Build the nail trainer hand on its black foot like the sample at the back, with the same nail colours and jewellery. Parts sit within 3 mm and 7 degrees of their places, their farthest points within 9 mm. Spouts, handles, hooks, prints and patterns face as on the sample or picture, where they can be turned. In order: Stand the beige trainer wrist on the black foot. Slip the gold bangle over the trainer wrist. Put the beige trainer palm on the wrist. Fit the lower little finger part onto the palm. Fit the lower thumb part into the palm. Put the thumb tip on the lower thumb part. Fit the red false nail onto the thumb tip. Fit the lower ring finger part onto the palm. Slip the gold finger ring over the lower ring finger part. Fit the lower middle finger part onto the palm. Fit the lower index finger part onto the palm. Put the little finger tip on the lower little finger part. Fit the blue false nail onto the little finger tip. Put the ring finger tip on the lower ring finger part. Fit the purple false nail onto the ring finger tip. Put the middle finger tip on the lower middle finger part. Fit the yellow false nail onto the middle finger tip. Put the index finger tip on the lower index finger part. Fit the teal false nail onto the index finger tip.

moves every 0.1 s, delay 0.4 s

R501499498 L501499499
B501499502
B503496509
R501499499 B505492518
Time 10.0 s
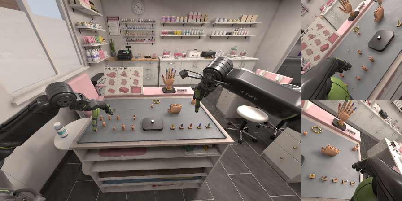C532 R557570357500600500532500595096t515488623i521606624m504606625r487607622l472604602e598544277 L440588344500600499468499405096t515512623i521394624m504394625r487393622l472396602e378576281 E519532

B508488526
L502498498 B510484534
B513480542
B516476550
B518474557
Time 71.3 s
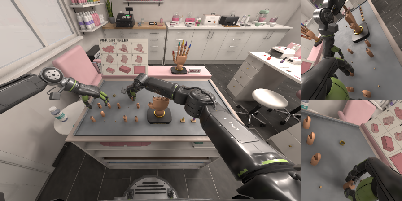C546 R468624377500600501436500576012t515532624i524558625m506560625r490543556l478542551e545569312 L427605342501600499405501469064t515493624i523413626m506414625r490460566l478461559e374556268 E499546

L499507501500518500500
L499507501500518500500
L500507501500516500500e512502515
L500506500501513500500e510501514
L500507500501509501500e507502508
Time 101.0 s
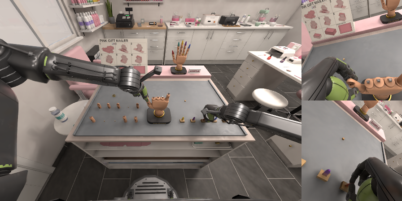C546 R580626335501600501510499600000t517538605i519552608m506543566r490541558l479541553e630560256 L493594344532595503532492406011t514467623i524441625m506442625r490457556l478458551e414524301 E499546

R498481499m500501499r500501499 L498496499t500507501i499492500m500489500r500502506l501502505
R492470499 L496490499t500504501m500494500r500501505l500502504e498493496
R484462500501500498500 L492483499m500499500r500500503l501502504
R472461502501500497500 L486475499m500501500r500500502l501502503
R463463503501500496500e487494536 L479472499500501501500r500500502l501501503
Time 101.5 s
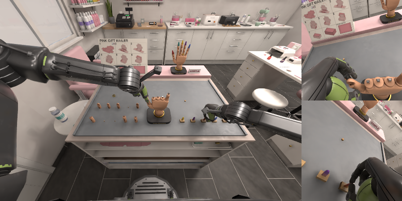C546 R580624335501600500510499600000t517538605i519552608m506544564r490542557l478541551e630560256 L493593344532595503532492406028t515475624i525432625m506432625r490459557l478459551e413524301 E499546

R459464503501500496500e483492541 L467482498500503502500r500500502
R459464503501500496500e479489543 L456495497500504504500r500500502
R459464503501500496500 L451501496501505505500r500500502l500499501
R459465502501500495500 L450504496501505505500e465509474
R459467502502500495500 L451505496500504505500r500500502l500499501e466510472
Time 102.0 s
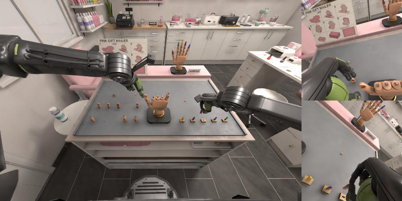C546 R567604336506600502510497599000t517538605i519552608m506545563r490542556l478541551e626557265 L485582344531595503531492405033t515477625i524429625m506429625r490459563l479462558e407520296 E499546

R458470503502500496500 L451504496500505505500e469514471
R457476503501500496500 L451504496500505505500e470517470
R455481503501500496500e455471531 L450504496500505505500e473517469
R453487503502500495500e452460523 L451504496500505505500e476516469
R452491504502499495500e448460519 L451504496500505505500e479518469
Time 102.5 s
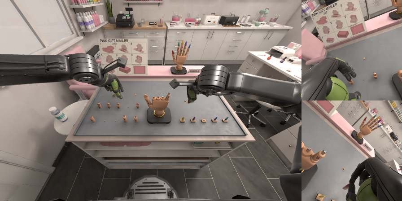C546 R545585338514599505510494599000t517538605i519552608m506545563r490542556l478541551e612549289 L459584342523597501523495403033t515477625i524429625m506429625r490459566l479461559e388524282 E499546

R451496503502500495500e445468515 L452504496501505506500e482519471
R450501504502500495500i504483486r500501500e441477513 L451504496501505506500e485519471
R450504504502500495500e440490511 L451505496500504505500
R452505504502500496500 L453504497500505505500
R458505503502499496500 L454503497500505506500
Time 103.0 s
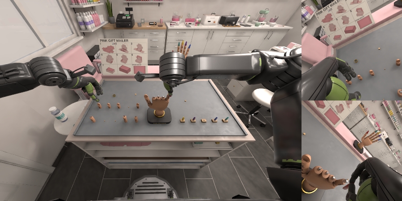C546 R520578341523597508509490599000t517538605i519552608m506545563r490542556l478541551e587532304 L431587341514599499513497401033t515477625i524429625m506429625r490459566l479461559e374534264 E499546

R468504502502499497500 L456503496500504505500
R483505500 L463503496501504504500
R495506499 L472503497501503504500
R501504499500500500500 L485505498500502503500
L495507499
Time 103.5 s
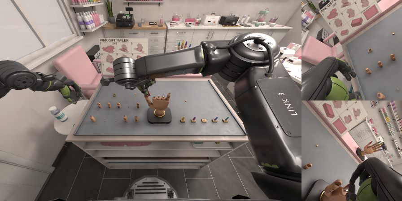C546 R494580343532594511507486599000t517538605i519552608m506545563r490543556l478541551e556526309 L404590339505600498504498400033t515477625i524429625m506429625r490459566l479461559e368544249 E499546

hold
L501501499
hold
hold
R501499499
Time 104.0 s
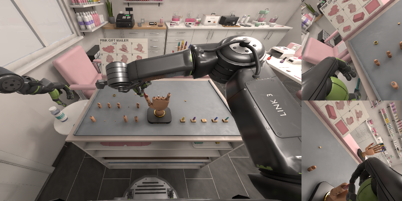C546 R491582344533594511507486599000t517538605i519552608m506545563r490543556l478541551e550528310 L393593339501600499500499400033t515477625i524429625m506429625r490459566l479461559e366548243 E499546

L501498499
R502499499 L502498499
R503499499 L503498499
L503498499
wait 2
R502500501500498502500
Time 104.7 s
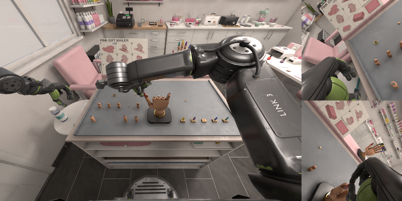C546 R491582344533594511507486599000t517538605i519552608m506545563r490543556l478541551e550528310 L393593339501600499500499400033t515477625i524429625m506429625r490459566l479461559e366549243 E499546

R503501503500495504500
R503500502500496504500
hold
R501499498
hold
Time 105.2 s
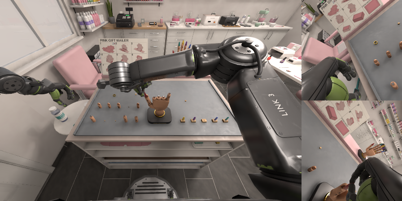C546 R492583345531594512505486599000t517538605i519552608m506545563r490543556l478541551e551528310 L394593339501600499500499400033t515477625i524429625m506429625r490459566l479461559e366548244 E499546

hold
hold
R502500500500501500500
R502502500
R502504499
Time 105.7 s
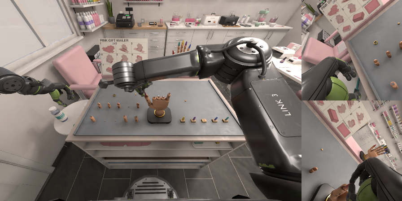C546 R492583345528595512503486599000t517538605i519552608m506545563r490543556l478541551e554528310 L394593339501600499500499400033t515477625i524429625m506429625r490459566l479461559e366548243 E499546

R503504498
R503505499
R503506499
R504507498
R505509498500499499500
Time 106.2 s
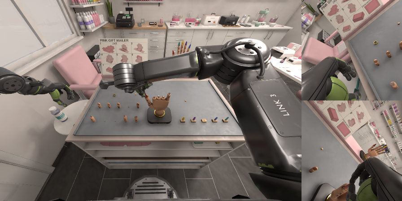C546 R492584345529595512504486599000t517538605i519552608m506545563r490543556l478541551e554529310 L394593339501600499500499400033t515477625i524429625m506429625r490459566l479461559e366548243 E499546

R505511498
R505509498500499499500
Rt503516492
R503502499
R502499499
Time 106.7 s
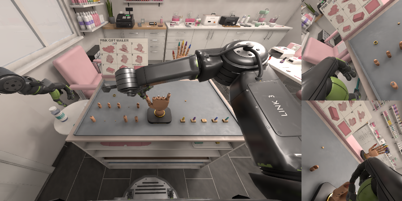C546 R493587345529595513503485599000t517538605i519552608m506545563r490543556l478541551e555530311 L394593339501600499500499400033t515477625i524429625m506429625r490459566l479461559e366548244 E499546

R501498499t504517490
hold
hold
hold
hold
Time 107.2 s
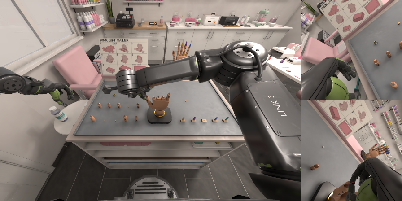C546 R493588345530595513502486599000t517537606i519551607m506545563r490543556l478541551e555531311 L394593339501600499500499400033t515477625i524429625m506429625r490459566l479461559e366548244 E499546

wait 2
Li500498501m500501500
Lt500508501i499490502m500509496
Lt500520502i496477502m499522479
Lt501530499i494472499m500526459
Lt501527497i493476496m500518459
hold
Lm501500488
hold
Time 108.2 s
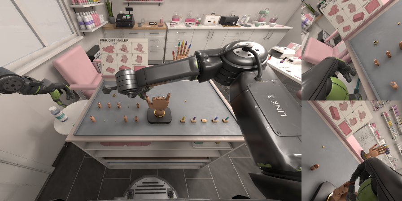C546 R493588345530595513502486599000t517537606i519551607m506545563r490543556l478541551e555531311 L394593339501600499500499400041t514485626i523418628m506440619r490459566l479461559e366548243 E499546

Lm500499497
R501498498t502509495i502491494 L504501499t499489501i499511501
Rt501500500i500499500 L508506498
R501497499t500498500i500502500 L514514496500501500500t500487501i500513501
Rt500495500i500504500 L522523494500502500500t500490496i500513490
